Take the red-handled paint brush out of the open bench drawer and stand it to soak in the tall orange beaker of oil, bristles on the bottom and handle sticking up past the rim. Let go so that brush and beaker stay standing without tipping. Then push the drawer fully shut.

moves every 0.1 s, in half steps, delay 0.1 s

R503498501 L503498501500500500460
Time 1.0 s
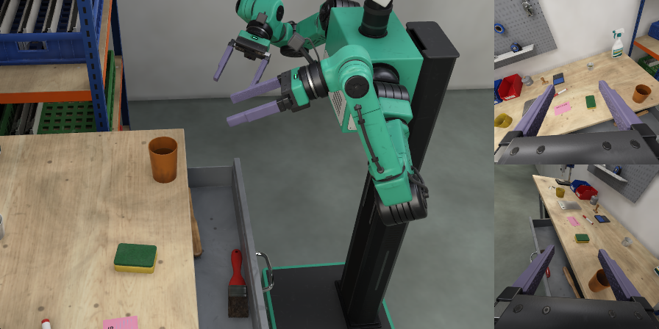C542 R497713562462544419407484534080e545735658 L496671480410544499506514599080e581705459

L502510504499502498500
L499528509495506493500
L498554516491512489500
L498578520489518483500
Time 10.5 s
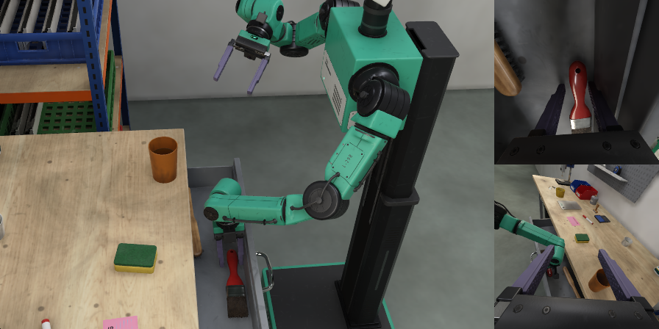C542 R497713562462544419407484534080e544735658 L501830515509598483599493513041e553741493

hold
hold
hold
hold
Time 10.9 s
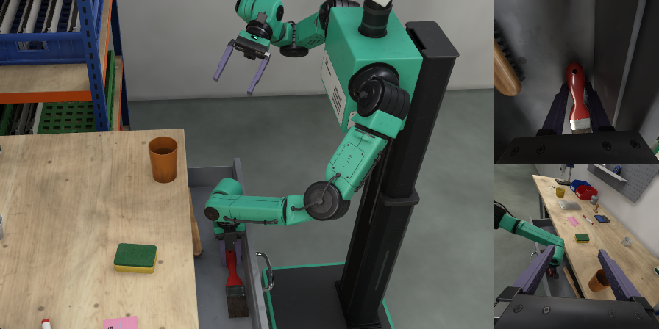C542 R497713562462544419407484534080e544735658 L501831515508598484599494513029e554742492

L502500499
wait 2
L496484506504500500500
L488462513510496504500
L479436522518492508500
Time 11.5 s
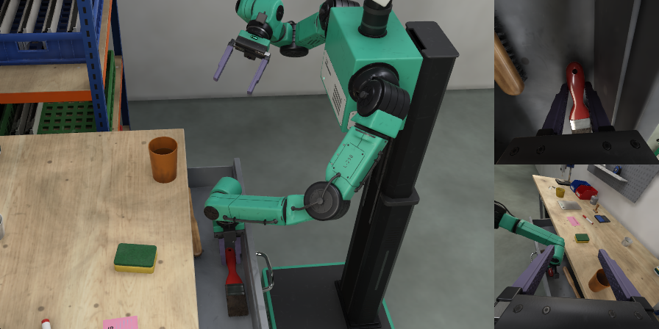C542 R497713562462544419407484534080e544735658 L500828516508599486599494513029e554741492

L472416531523490508500
L469406534525490509500
L467402535526490511500
L467400535529490512500e505492485
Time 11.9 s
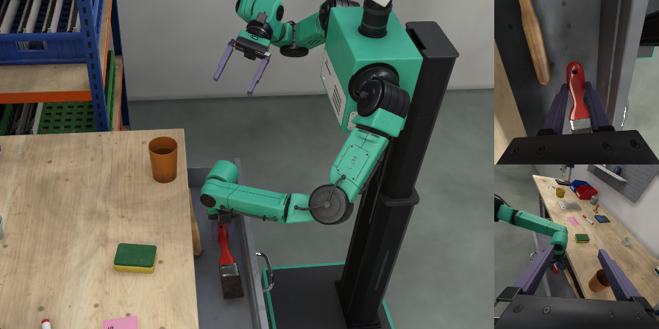C542 R497713562462544419407484534080e545735658 L494810523501600504598498519029e555738486

L465400536529490512500
L467400535529490512500
L467400535529490512500
L469400534529490514500
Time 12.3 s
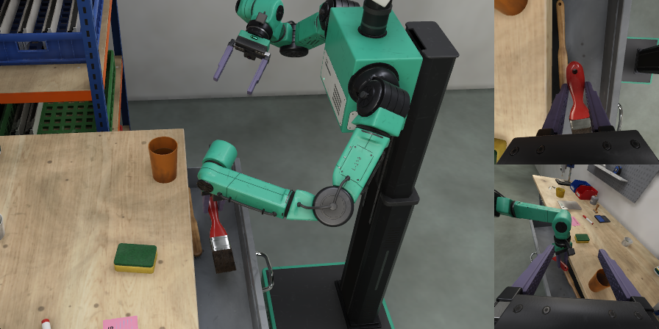C542 R497713562462544419407484534080e544735658 L486788531491596525596502527029e556736483

L467398535529490514500
L467396535529490514500e490500506
L467396535530490516500
L466398533530490516500
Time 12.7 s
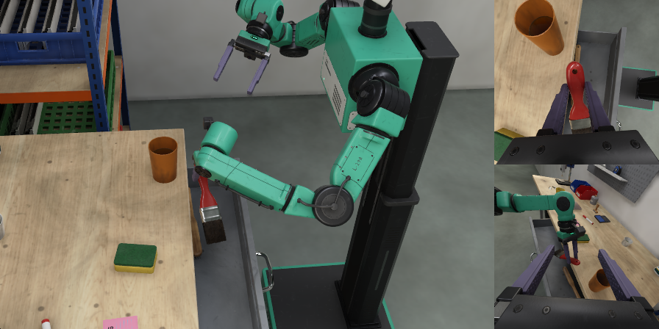C542 R497713562462544419407484534080e544735658 L478766538479587544594505535029e554735482

L463396532530490516500
L463394532531490518500
L465396531531490518500e480502521
L465398531533490517500
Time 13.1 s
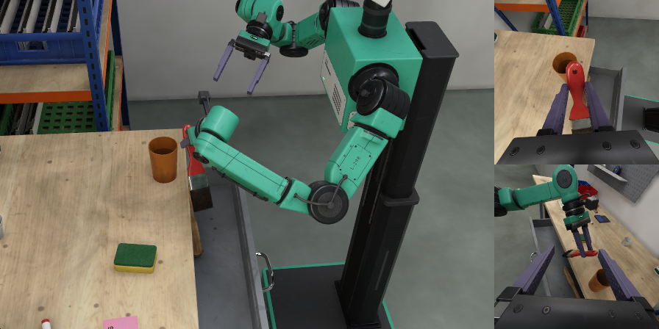C542 R497713562462544419407484534080e544735658 L470744545466572561590506543029e551734484

L465402531533490517500
L463410532531490518500
L464420534533490517500
L465436536533490517500
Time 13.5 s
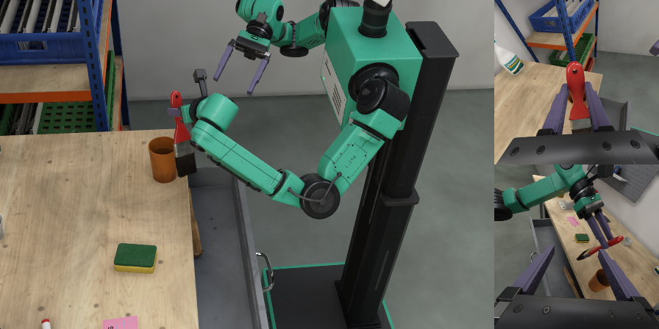C542 R497713562462544419407484534080e545735658 L462723552454550573586506551029e546735489

L467452535530490516500
L472472533527492513500
L477490529523492510500e508526540
L484498519516494508500e510524535
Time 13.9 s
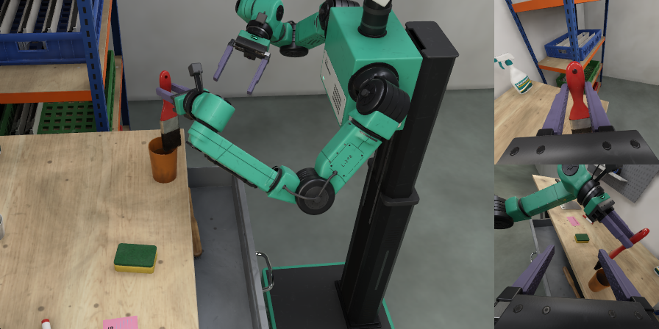C542 R497713562462544419407484534080e545735658 L455715560445529578582502557029e545738496

L492502512511496506500
L499502507
hold
hold
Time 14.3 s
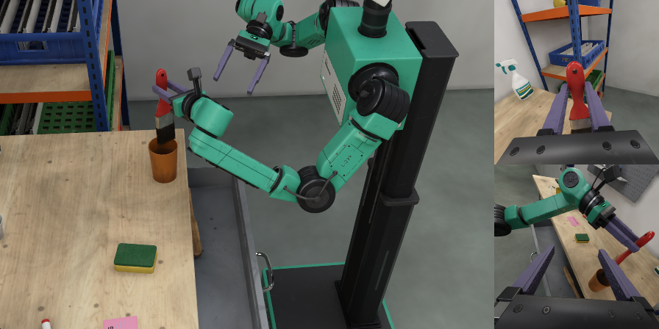C542 R497713562462544419407484534080e544735658 L453716563442521579580500559029e547742502

hold
hold
L497510508
L489522515
L484538519497500499500
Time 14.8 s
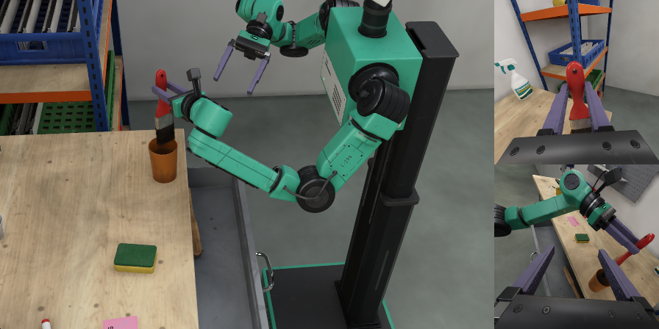C542 R497713562462544419407484534080e544735658 L452717564442521579581501559029e547742502

L484552519495500498500
L487562516493500494500
L492566512493500492500
L493566509493500492500
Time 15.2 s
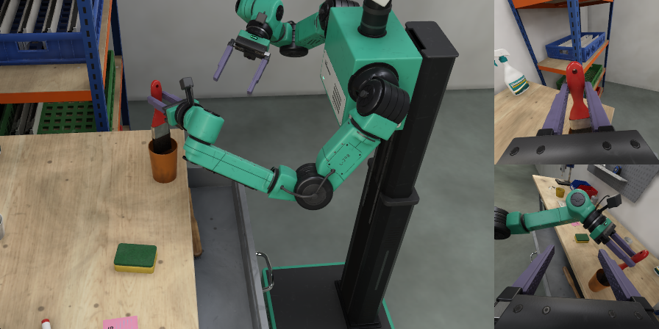C542 R497713562462544419407484534080e544735658 L448729568443526578581500559029e547743505

L494564511490500491500
L494554511487500490500
L492546512487500490500
L490540513487500490500e480490515
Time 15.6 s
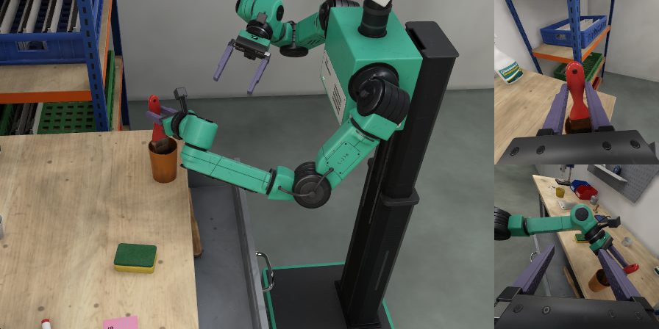C542 R497713562462544419407484534080e544735658 L446743570445536576581500559029e546743506

L489534515487500488500
L492526512489500489500
L494518507493500492500
L499508503
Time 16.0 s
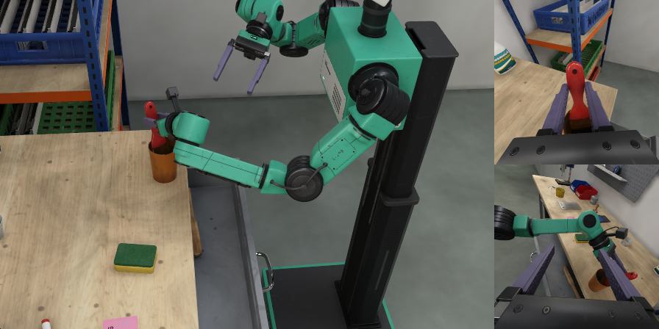C542 R497713562462544419407484534080e544735658 L444750573449546572581498559029e542740509

L502500499497500499539
L504498498
hold
hold
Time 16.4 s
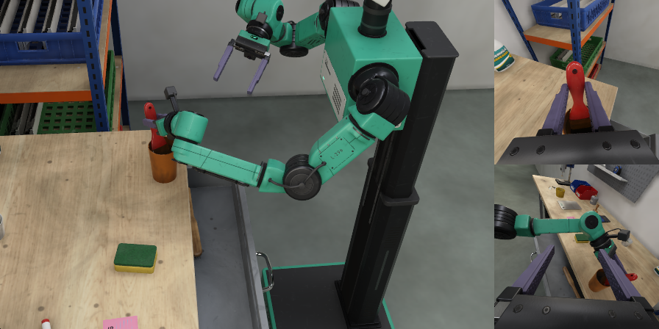C542 R497713562462544419407484534080e545735658 L443751573449549571581498559029e540739509

hold
hold
hold
hold
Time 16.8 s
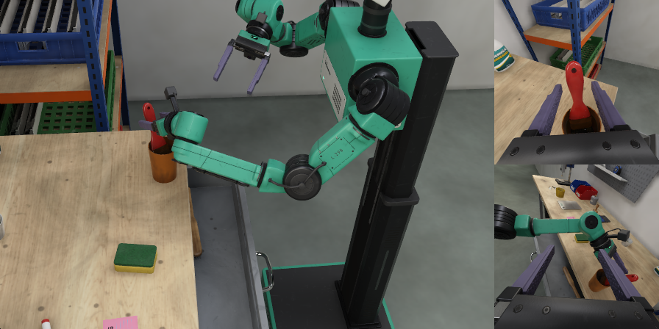C542 R497713562462544419407484534080e545735658 L443751573449548571581498559066e541739509

hold
hold
hold
hold
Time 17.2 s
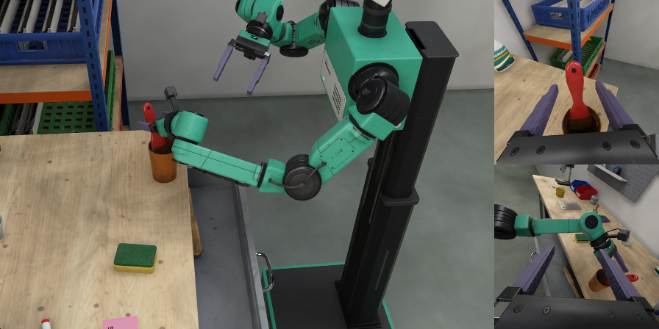C542 R497713562462544419407484534080e545735658 L443751573449548571581498559068e541739509

hold
hold
L516502487500496500500
L534508473499492498460
